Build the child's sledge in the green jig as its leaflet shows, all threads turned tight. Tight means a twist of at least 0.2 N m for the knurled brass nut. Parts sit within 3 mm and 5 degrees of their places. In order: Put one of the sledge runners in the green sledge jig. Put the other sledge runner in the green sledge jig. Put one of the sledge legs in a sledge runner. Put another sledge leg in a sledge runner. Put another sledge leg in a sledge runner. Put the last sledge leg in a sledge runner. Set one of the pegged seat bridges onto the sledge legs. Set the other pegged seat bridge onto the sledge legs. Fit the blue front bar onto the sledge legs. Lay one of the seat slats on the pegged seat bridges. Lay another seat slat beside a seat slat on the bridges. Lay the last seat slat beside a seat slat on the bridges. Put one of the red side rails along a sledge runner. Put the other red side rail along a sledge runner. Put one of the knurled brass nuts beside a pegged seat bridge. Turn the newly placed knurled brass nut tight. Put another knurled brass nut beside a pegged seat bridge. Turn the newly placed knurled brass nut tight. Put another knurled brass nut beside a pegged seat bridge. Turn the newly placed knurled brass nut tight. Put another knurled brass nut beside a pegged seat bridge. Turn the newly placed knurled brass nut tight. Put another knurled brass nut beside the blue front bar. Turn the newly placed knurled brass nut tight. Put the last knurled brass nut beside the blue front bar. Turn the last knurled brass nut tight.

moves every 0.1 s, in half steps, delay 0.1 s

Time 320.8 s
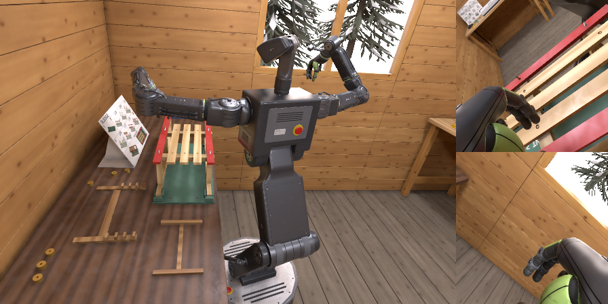C529 R624588640500600500480500598034t515522625i524571626m506572626r490540566l478539560e674597596 L429636578500600500401500489036t515479624i524428625m507428626r490460566l478461560e429595510

L466520480500450500500
L455526472500434500500
L448532467500422500500
L446532468502418499500
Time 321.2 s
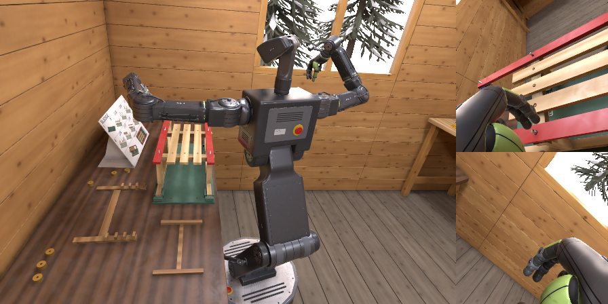C529 R624588640500600500480500598034t515522625i524571626m506572626r490540566l478539560e674597596 L421641573500600499414500450036t515479624i524428625m507428626r490460566l478461560e429597500

L449530469502420499500
L450530470501424502500
L458526473501436502500
L465520478503446501500
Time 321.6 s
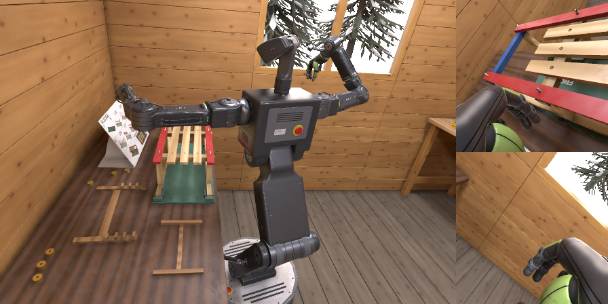C529 R623588640500600500480500598034t515522625i524571626m506572626r490540566l478539560e674597596 L410648567500600500455500411036t515479624i524428625m507428626r490460566l478461560e433599484

L463520479502444499500
Re501500502 L460524476500438500500e516508462
L455528472500430500500e519506464
L452528471501426502500e517502468
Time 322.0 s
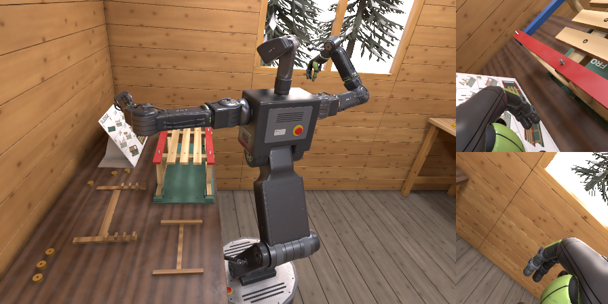C529 R623588640500600500480500598034t515522625i524571626m506572626r490540566l478539560e674597596 L401654562500600500497500400036t515479624i524428625m507428626r490460566l478461560e436600476

L456526474501432502500e513496474
L463522479501442502500e509500488
L466522480500444500500
L463522479500440500500
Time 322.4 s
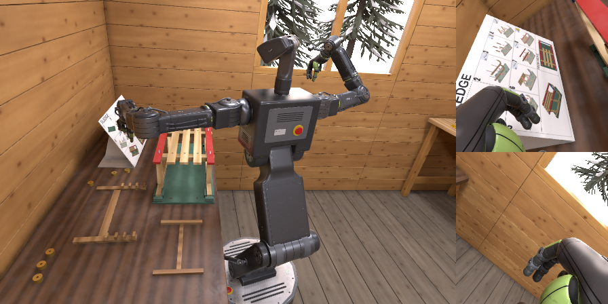C529 R624588640500600500480500598034t515522625i524571626m506572626r490540566l478539560e674597596 L392660557500600500544500410036t515479624i524428625m507428626r490460566l478461560e439600470

L456526474500432500500
L451528472502426499500
L454528475500428500500
L459526479500436500500
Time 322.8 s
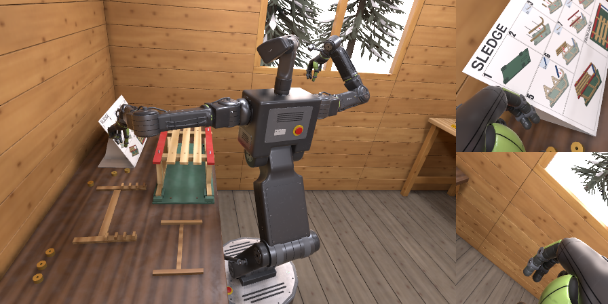C529 R624588640500600500480500598034t515522625i524571626m506572626r490540566l478539560e674597596 L382666551501600500582500443036t515479624i524428625m507428626r490460566l478461560e438599471

L463526479500442500500
L466530480500446500500
L467548482500448500500
L470568482498452501500
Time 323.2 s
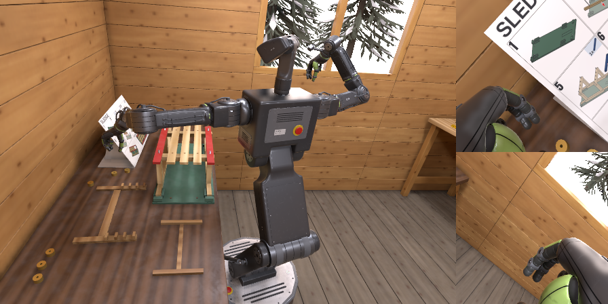C529 R624588640500600500480500598034t515522625i524571626m506572626r490540566l478539560e674597596 L374673547501600501598499481036t515479624i524428625m507428626r490460566l478461560e435600477

L481578490498468501500
L493578495
L501562497501498502500
L504542498
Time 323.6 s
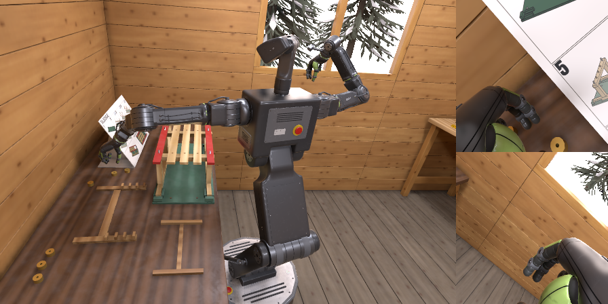C529 R623588640500600500480500598034t515522625i524571626m506572626r490540566l478539560e674597596 L371689545501600500600499500036t515479624i524428625m507428626r490460566l478461560e432603488

L503520501
L502504499
hold
hold
L503514501500498500500
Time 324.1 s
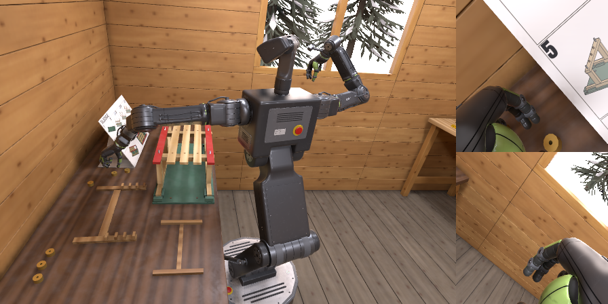C529 R623588640500600500480500598034t515522625i524571626m506572626r490540566l478539560e674597596 L371694545500600500600500500036t515479624i524428625m507428626r490460566l478461560e431604491

L504528503
L504534503
L502532499e495508523
L502530499
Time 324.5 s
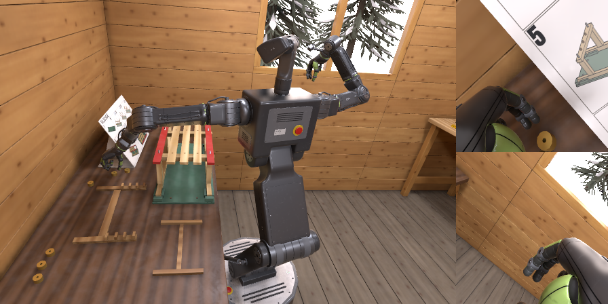C529 R623588640500600500480500598034t515522625i524571626m506572626r490540566l478539560e674597596 L371699546500600500600500501036t515479624i524428625m507428626r490460566l478461560e431606494

L500522500
L504514498
hold
hold
